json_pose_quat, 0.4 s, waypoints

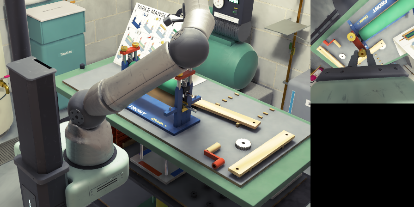R 447 -40 260, 0 0 -100, 50 86 0, 25. Base. Camera -645 -963 904, 62 61 -50, 71 -70 2
{"arm": {"position": [0.447, -0.040, 0.260], "rotation": [0.001, 0.260, 0.966, 0.002], "gripper": 0.025}, "base": [0.000, 0.000, 0.000]}

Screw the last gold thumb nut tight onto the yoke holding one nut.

{"arm": {"position": [0.446, -0.040, 0.250], "rotation": [-0.003, 0.260, 0.966, 0.000], "gripper": 0.000}}
